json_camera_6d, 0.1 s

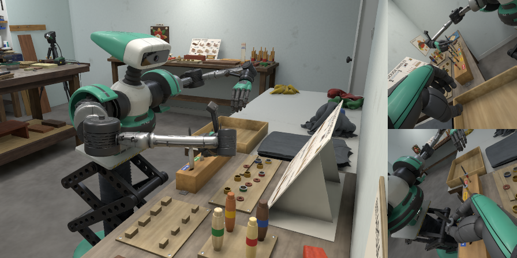R -16 49 1054, -79 22 57, 55 -15 83, 0, tips 15 40 124, 17 52 126, 7 44 70, -10 40 62, -21 39 57. L 184 -89 1445, -13 99 0, 35 5 93, 34, tips 15 -22 125, 21 -71 125, 4 -71 126, -12 -72 122, -27 -74 109. Base. Camera 524, 0 -95 -32
{"right": {"position": [-0.016, 0.049, 1.054], "rotation": [-0.266, -0.964, 0.004, 0.546, -0.147, 0.825], "gripper": 0.000, "thumb": [0.015, 0.040, 0.124], "index": [0.017, 0.052, 0.126], "middle": [0.007, 0.044, 0.070], "ring": [-0.010, 0.040, 0.062], "little": [-0.021, 0.039, 0.057]}, "left": {"position": [0.184, -0.089, 1.445], "rotation": [-0.927, -0.119, 0.357, 0.353, 0.047, 0.934], "gripper": 0.034, "thumb": [0.015, -0.022, 0.125], "index": [0.021, -0.071, 0.125], "middle": [0.004, -0.071, 0.126], "ring": [-0.012, -0.072, 0.122], "little": [-0.027, -0.074, 0.109]}, "base": [0.000, 0.000, 0.000]}

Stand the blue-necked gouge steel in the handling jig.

{"right": {"position": [-0.017, 0.049, 1.055], "rotation": [-0.266, -0.964, 0.005, 0.546, -0.147, 0.825], "gripper": 0.000, "thumb": [0.015, 0.042, 0.124], "index": [0.017, 0.050, 0.125], "middle": [0.007, 0.044, 0.070], "ring": [-0.010, 0.041, 0.063], "little": [-0.021, 0.039, 0.057]}, "left": {"position": [0.184, -0.090, 1.445], "rotation": [-0.927, -0.119, 0.357, 0.353, 0.047, 0.934], "gripper": 0.034, "thumb": [0.015, -0.022, 0.125], "index": [0.021, -0.072, 0.125], "middle": [0.004, -0.071, 0.126], "ring": [-0.012, -0.072, 0.122], "little": [-0.027, -0.075, 0.109]}, "base": [0.000, 0.000, 0.000]}
